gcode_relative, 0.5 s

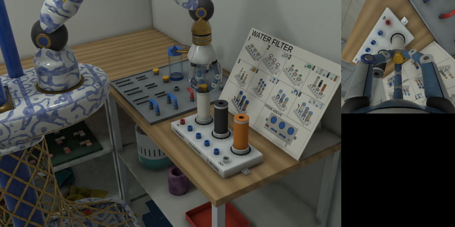R 459 -258 163, 0 0 -100, 96 27 0, 24, tips 0 -19 147, 16 10 146, -19 11 147. Base. Camera -135 -1278 782, 36 77 -52, 89 -45 -6

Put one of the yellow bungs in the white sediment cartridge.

G91 G1 X0.0 Y0.0 Z0.0 A0.0 B0.0 C0.0 S38.8
M100 (thumb) 0.0 -7.1 0.5
M100 (index) 7.0 4.2 0.5
M100 (middle) -5.8 4.2 0.6
